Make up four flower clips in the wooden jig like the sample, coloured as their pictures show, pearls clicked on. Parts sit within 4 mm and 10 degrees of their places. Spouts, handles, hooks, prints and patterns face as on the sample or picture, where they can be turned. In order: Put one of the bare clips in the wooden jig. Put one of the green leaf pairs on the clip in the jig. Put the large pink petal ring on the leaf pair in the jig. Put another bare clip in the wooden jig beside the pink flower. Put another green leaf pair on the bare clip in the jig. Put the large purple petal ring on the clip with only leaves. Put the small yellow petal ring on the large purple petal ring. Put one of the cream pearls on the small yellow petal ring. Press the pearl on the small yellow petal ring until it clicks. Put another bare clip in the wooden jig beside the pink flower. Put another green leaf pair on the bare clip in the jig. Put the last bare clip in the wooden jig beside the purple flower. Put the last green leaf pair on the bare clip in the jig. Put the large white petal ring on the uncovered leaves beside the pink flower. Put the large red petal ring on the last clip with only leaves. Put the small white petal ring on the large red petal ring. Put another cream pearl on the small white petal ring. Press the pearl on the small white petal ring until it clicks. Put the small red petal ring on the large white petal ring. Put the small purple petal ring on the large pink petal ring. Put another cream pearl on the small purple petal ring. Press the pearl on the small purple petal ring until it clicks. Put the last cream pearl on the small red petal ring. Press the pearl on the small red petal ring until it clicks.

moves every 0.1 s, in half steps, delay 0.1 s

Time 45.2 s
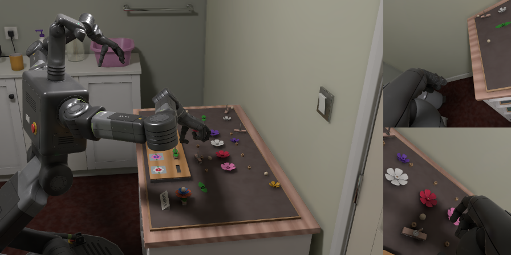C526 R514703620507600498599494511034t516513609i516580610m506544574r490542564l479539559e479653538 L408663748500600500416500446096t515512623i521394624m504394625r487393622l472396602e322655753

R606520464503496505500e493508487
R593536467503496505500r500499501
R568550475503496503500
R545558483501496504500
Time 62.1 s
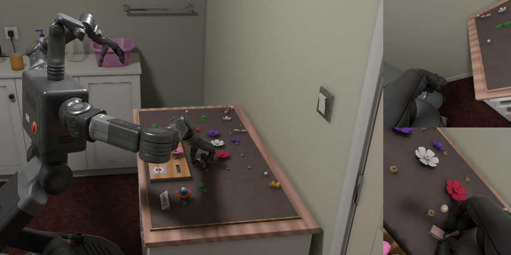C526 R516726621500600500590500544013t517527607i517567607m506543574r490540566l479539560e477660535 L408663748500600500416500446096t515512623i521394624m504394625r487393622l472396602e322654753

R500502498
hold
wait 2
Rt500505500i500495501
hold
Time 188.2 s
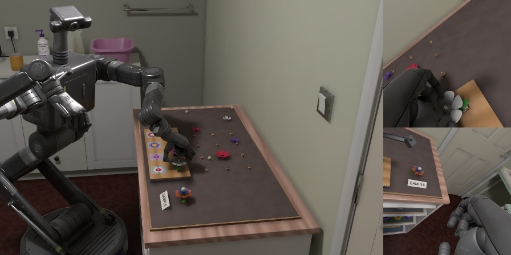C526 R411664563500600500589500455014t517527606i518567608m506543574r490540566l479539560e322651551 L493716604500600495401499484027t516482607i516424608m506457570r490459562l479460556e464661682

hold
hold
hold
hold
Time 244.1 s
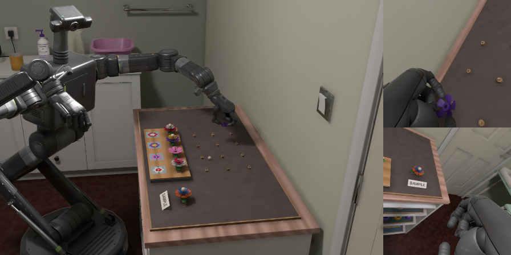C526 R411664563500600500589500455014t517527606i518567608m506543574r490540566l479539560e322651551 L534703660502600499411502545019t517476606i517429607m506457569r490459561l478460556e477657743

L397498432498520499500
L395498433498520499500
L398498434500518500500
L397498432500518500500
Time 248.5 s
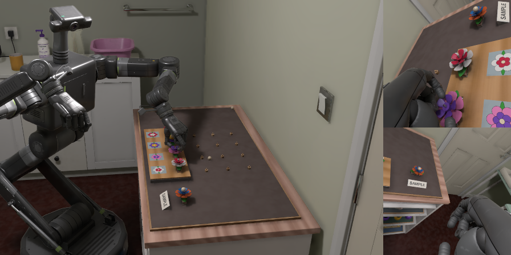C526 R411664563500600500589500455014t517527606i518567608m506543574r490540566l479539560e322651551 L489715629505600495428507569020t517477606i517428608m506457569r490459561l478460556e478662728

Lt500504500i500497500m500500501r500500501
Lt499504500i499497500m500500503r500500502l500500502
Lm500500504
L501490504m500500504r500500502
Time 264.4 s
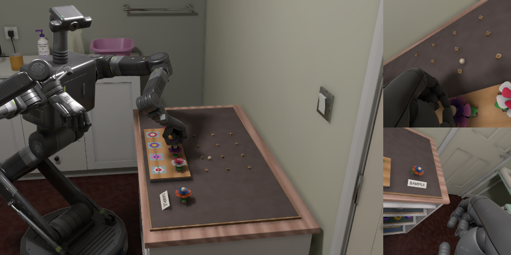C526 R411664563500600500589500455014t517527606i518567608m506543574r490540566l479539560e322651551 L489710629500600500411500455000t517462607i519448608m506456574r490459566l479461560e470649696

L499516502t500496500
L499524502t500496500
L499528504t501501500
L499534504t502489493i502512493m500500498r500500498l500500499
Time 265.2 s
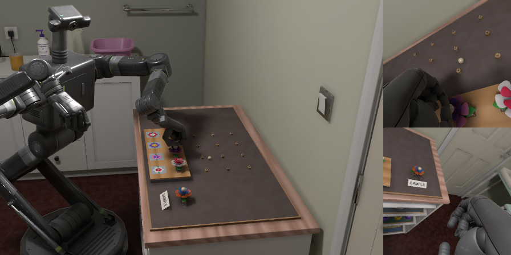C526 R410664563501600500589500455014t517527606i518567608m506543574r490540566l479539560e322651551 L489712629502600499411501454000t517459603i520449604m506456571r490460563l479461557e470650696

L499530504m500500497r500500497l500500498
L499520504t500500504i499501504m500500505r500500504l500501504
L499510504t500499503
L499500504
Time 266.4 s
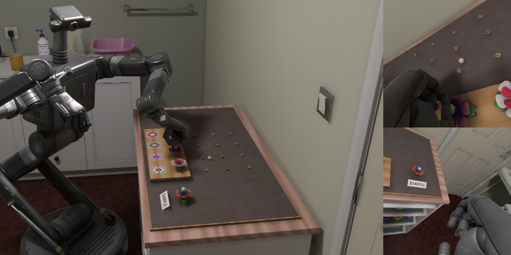C526 R411664563500600500589500455014t517527606i518567608m506543574r490540566l479539560e322651551 L489710629500600500411500455000t517458606i519449607m507456570r491460562l479461556e470649696

L528466504500498500500t500513500i498486500m500501503l500500503
L548464503500494500500t500515502i498485502m500501503l500500502
L573472503500490500500i498488503m500500502r499500502l500500501
L593484502500488498500t500505501
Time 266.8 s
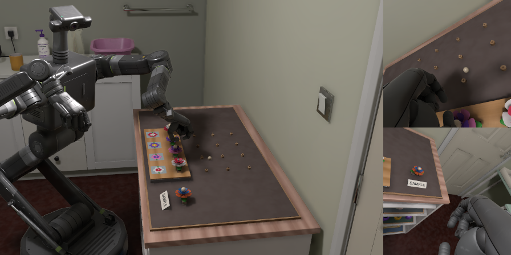C526 R411664563500600500589500455014t517527606i518567608m506543574r490540566l479539560e322651551 L498704630500600501413500451011t517471607i518435608m507457574r490460565l479461559e470647696

L604502504500486498500r500500501
L599516503498486500500
L583538504498486500500
L563556503500486498500
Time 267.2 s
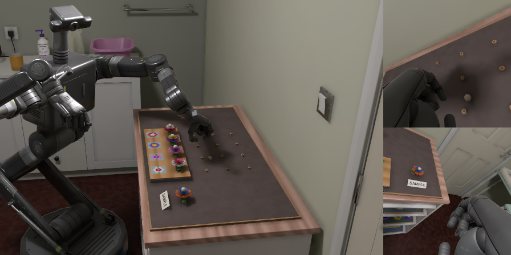C526 R411664563500600500589500455014t517527606i518567608m506543574r490540566l479539560e322651551 L517707630499600500418499443013t517472607i518434608m507457574r490460566l479461559e467652689

L535566502500488498500
L515560501500492498500e488554474
L502548501500494498500e493546487
L501534504e496534493
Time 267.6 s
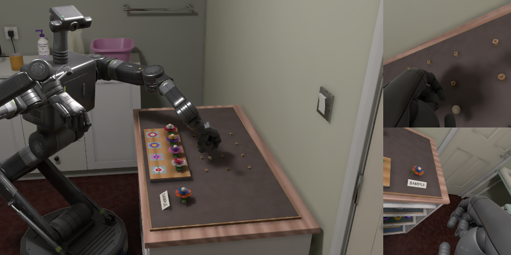C526 R411664563500600500589500455014t517527606i518567608m506543574r490540566l479539560e322651551 L522719630499600500422500438013t517472607i518434608m507457574r490460566l479461559e465662684

L501518504e497518495
hold
hold
hold
hold
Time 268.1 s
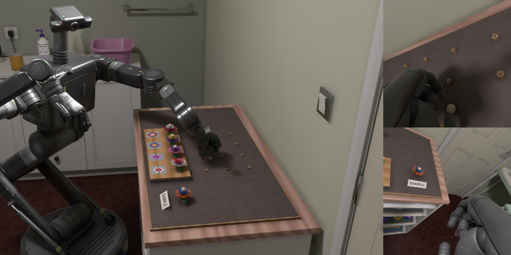C526 R411664563500600500589500455014t517527606i518567608m506543574r490540566l479539560e322651551 L523721630500600500422500437013t517472607i518434608m507457574r490460566l479461559e465664684

L499510506
L501520512e504522507
L503524514
L503520512
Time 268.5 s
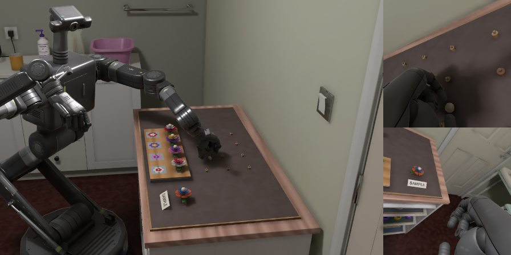C526 R411664563500600500589500455014t517527606i518567608m506543574r490540566l479539560e322651551 L523725631500600500422500437013t517472607i518434608m507457574r490460566l479461559e465667685

L502516508
L499512504
hold
hold
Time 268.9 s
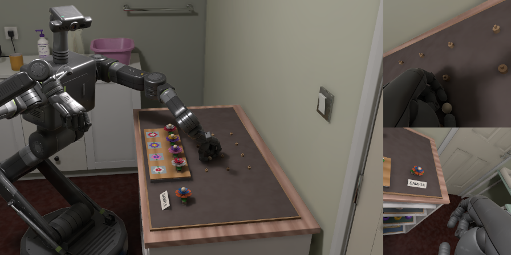C526 R411664563500600500589500455014t517527606i518567608m506543574r490540566l479539560e322651551 L523728632500600500422500437013t517472607i518434608m507457574r490460566l479461559e465668685

hold
Lt500497500i500503500
Lt500495500i500505500
Li500505500
Li501505500
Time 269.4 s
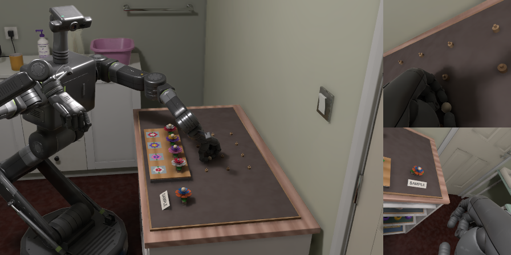C526 R411664563500600500589500455014t517527606i518567608m506543574r490540566l479539560e322651551 L523728632500600500422500437006t517468607i518438608m507457574r490460566l479461559e465668685

Lt500498500i501505500
Lt500499500i500503500
Lt500500499i500502499
Lt501498497i501503497m500500497r500500497l500499498
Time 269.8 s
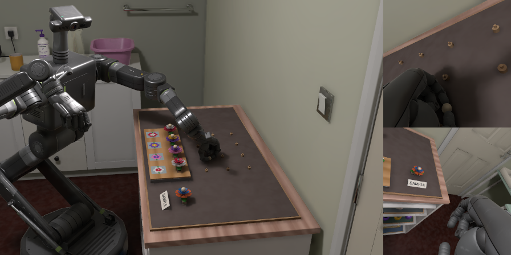C526 R411664563500600500589500455014t517527606i518567608m506543574r490540566l479539560e322651551 L523727632500600500422500437005t517468607i518441609m507457574r490460566l479461559e465668685

Lt501495497i501505497l501500497
Lt501496498m500500497r500500497l501500497
Lt501495498i501506498m500500497r500500497l501500498
Lt500495498m500500497r500500497l500500498
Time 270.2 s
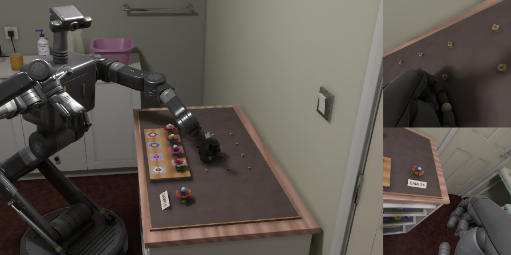C526 R411664563500600500589500455014t517527606i518567608m506543574r490540566l479539560e322651551 L523728632500600500422500437003t518467606i518441608m507456570r490460562l479461556e465668685

Li501507497m500500497r500500497l500500498
Lm500500497r500500497l500500498
L500492502
L499482502m500500497r500499498l500499498
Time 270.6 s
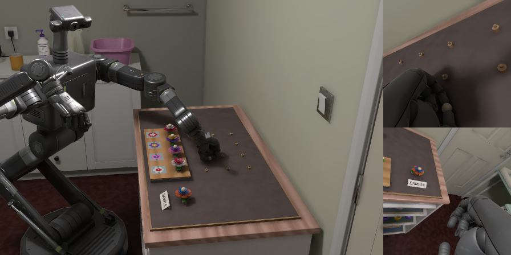C526 R411664563500600500589500455014t517527606i518567608m506543574r490540566l479539560e322651551 L523727632500600500422500437003t518467606i518442608m507456566r491460559l479461553e465668685

L499462502
L499444504500504500500
L493424498500506500500t501495497m500499498r499499499l500499499
L483412490500510500500
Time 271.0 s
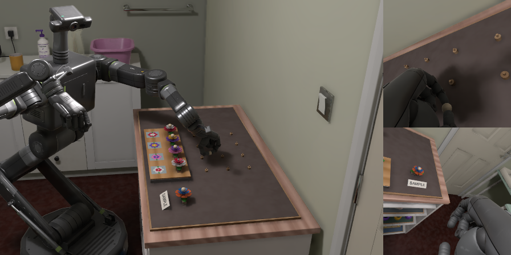C526 R411664563500600500589500455014t517527606i518567608m506543574r490540566l479539560e322651551 L523718631500600500421500439003t518467606i518442608m507456564r490459557l479459552e467663687

L465412474500512500500
L444432456500512500500r500499499l500499499
L427456437498512500500
L419478431500512500500
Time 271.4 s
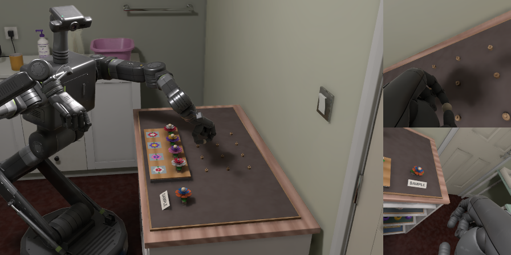C526 R411664563500600500589500455014t517527606i518567608m506543574r490540566l479539560e322651551 L513704623500600500416500446003t518467606i518442608m507455563r490458556l478458551e465655684

L420494433500512500500
L423504436500510500500
L433510446498508500500
L444518456498508500500
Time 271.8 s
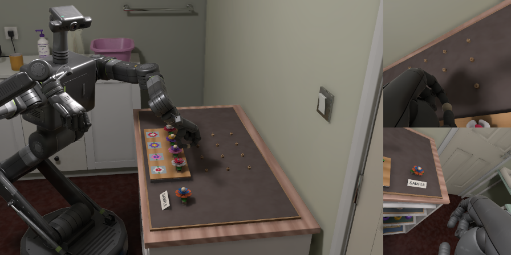C526 R411664563500600501589500455014t517527606i518567608m506543574r490540566l479539560e322651551 L498704610500600500412500452003t518467606i518442608m507455563r490458556l478458551e458655675

L462524470500506500500
L477526483500504500500
L490518494
L496508501
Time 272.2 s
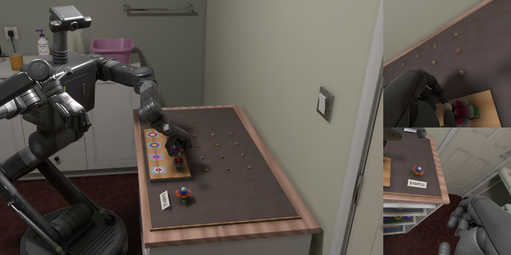C526 R411664563500600500589500455014t517527606i518567608m506543574r490540566l479539560e322651551 L493709605500600500411500455003t518467606i518442608m507455563r490458556l478458551e455658672

hold
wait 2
L500500502
L500504502
L499506502
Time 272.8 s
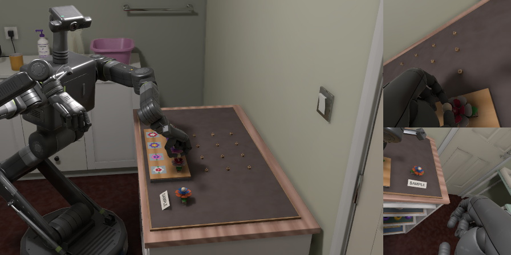C526 R411664563500600500589500455014t517527606i518567608m506543574r490540566l479539560e322651551 L493710605500600500411500455003t518467606i518442608m507455563r490458556l478458551e455658672

L499508502
L499508502
L499508502
L499506502
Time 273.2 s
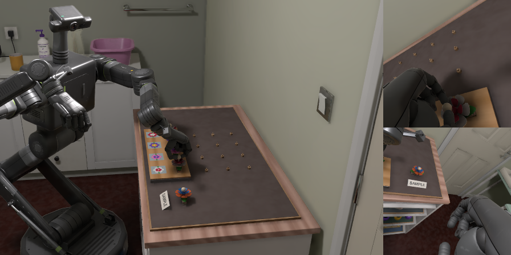C526 R411664563500600500589500455014t517527606i518567608m506543574r490540566l479539560e322651551 L493712605500600500411500455003t518467606i518442608m507455563r490458556l478458551e455659671

L499506502
L499504502
L499502504
hold
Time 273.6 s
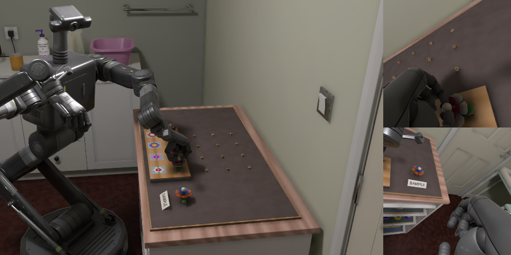C526 R411664563500600500589500455014t517527606i518567608m506543574r490540566l479539560e322651551 L493713604500600500411500455003t518467606i518442608m507455563r490458556l478458551e455660671

hold
hold
L500498502t500496498i501505498r500499500
L500496502t500499499i500502499r500499500
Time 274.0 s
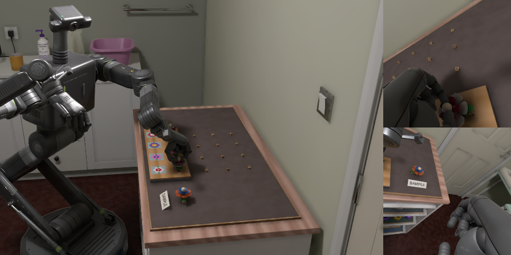C526 R411664563500600500589500455014t517527606i518567608m506543574r490540566l479539560e322651551 L493713605500600500411500455003t518467606i518442608m507455563r490457556l478458551e455660671

L499496502t500501500i500499500r500501500
L499494502t500502500i500499500r500501500
L499492502t500502500i500498500
L499488502t500503500
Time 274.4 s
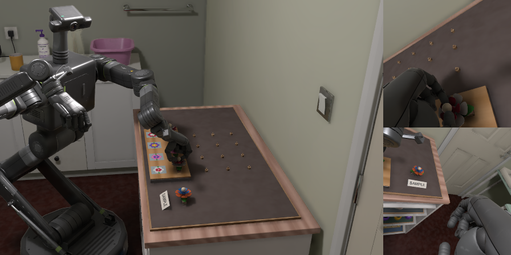C526 R411664563500600500589500455014t517527606i518567608m506543574r490540566l479539560e322651551 L493713604500600500411500455006t518469606i518440608m507455563r490458556l478458551e455660671

L499486504t500503500i500497500
L499486504t500501500i500497499m500501504r500501502l500501501
L499490502m500501506r500501506l501502505
L499494502m500500506r500501505l500502504
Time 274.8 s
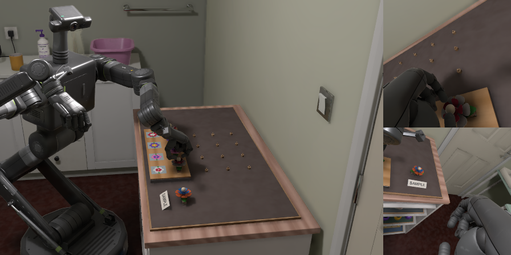C526 R411664563500600500589500455014t517527606i518567608m506543574r490540566l479539560e322651551 L493711605500600500411500455009t518471606i518436607m507456566r490459559l478459553e455659672

Lm499500506l501502504
Lm499500505r500500502l501502503
Lm500500504r500500502
L499496502t500495500i500504500r500500504l500500503
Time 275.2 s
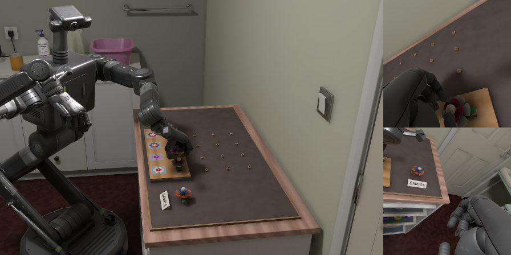C526 R411664563500600500589500455014t517527606i518567608m506543574r490540566l479539560e322651551 L493711605500600500411500455009t518470606i518436607m506456573r490459563l479462557e455658672

L499492502
L499490502i500504500l500499502
L499492502i500504500
Lt499499500i500504500
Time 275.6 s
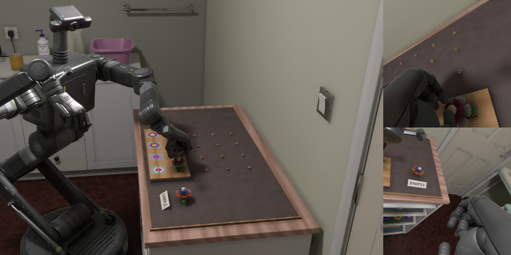C526 R411664563500600500589500455014t517527606i518567608m506543574r490540566l479539560e322651551 L493710605500600500411500455002t518466606i518441608m507456574r490459566l479461560e455658671

L499498502t500498500i501505500
L499500502t500497500i501505500
L499502502t500497500i501505500
L499506502t500497500i500504500
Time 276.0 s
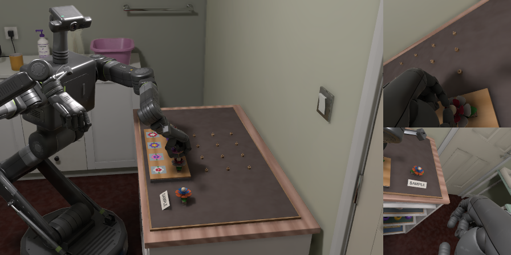C526 R411664563500600500589500455014t517527606i518567608m506543574r490540566l479539560e322651551 L493710604500600500411500455000t518463606i519447608m507456574r490459566l479461560e455658671

L499510504t500497500
L499516504t500496500
L499522504
L499528504t500496500
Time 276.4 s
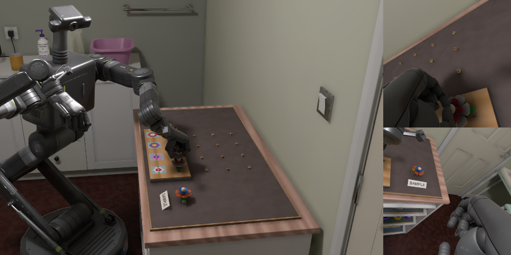C526 R410664563500600500589500455014t517527606i518567608m506543574r490540566l479539560e322651551 L493711604501600499411501455000t517461606i519448607m507456574r490459566l479461560e455659671

L501534504
L501536504
L501538504t500498501
L501538504
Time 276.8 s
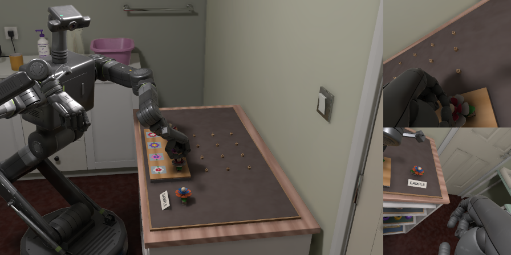C526 R410664563501600500589500455014t517527606i518567608m506543574r490540566l479539560e322651551 L493711604502600499411501455000t517461604i519448605m507456574r490459566l479461560e454659671

L501538504t500503502i499498502
L501532504t502490495i502509496m500500499r500500499l500500498
L500520502t504479487i504518488m500500497r500500497
L500508502t505471479i506525481l501500497
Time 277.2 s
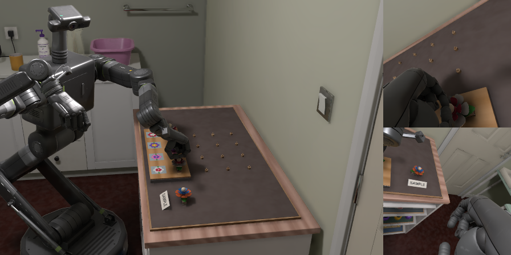C526 R410664563500600500589500455014t517527606i518567608m506543574r490540566l479539560e322651551 L493712605501600499411501455000t518460602i520449603m507456573r490459565l479461558e455659671

L499498502t505472480m500500497r500500497
L499494502m500500497r500500497l501499497
Lt506472477i507526478m500500497
Lt506472475i507527476m500500497r500500497l500500498
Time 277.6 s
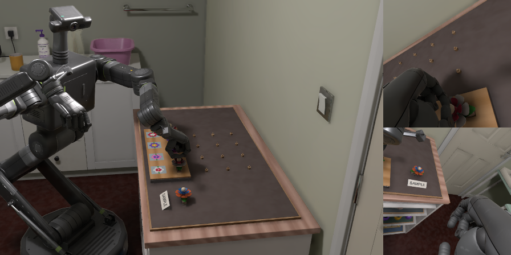C526 R411664563500600501589500455014t517527606i518567608m506543574r490540566l479539560e322651551 L493711604500600500411500455000t517457605i519448606m507456569r490459561l479460555e455659671

Li507528474m500500497l500500498
L499500504t507472474m500500497r499499497l500500498
L499498504t506473475i507528475r500500498
L499488504t504482485i504519485m500500501r500500501l500500501
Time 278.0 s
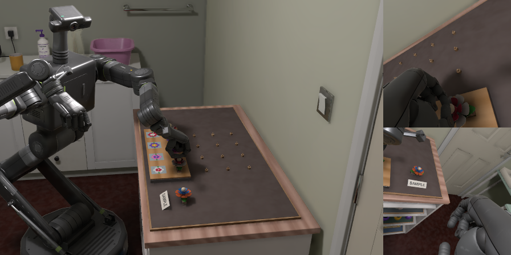C526 R411664563500600500589500455014t517527606i518567608m506543574r490540566l479539560e322651551 L493711604500600500411500455000t517456605i519447607m507456565r490459558l479460553e455658671

L499474504t500504498i500496498m500500506l501501503
L500452502t499522502i497478501m499501508r500500506l500501505
L499434502t497525503i496475502m499500506e492474494
L499414502t499520502m500500503r500500504l500500503
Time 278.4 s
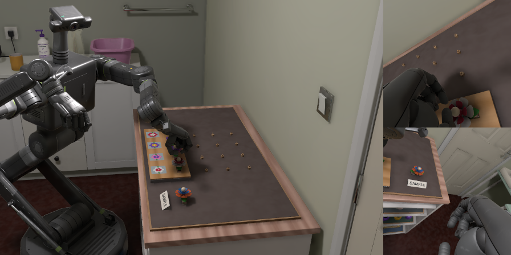C526 R411664563500600500589500455014t517527606i518567608m506543574r490540566l479539560e322651551 L493703604500600500411500455016t516474607i517430608m506457573r490460563l479461557e454655671

L499404502
L497402503m500500501r500500502l500500502
L490410502l500500501
L480432501
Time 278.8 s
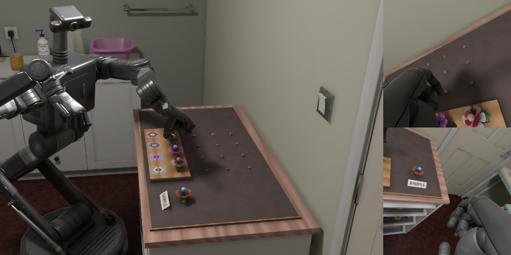C526 R411664563500600500589500455014t517527606i518567608m506543574r490540566l479539560e322651551 L492685604500600500411500455028t516483607i516423608m506457574r490460566l478461560e451645670

L468454497
L467476498
L471490499
L482498502
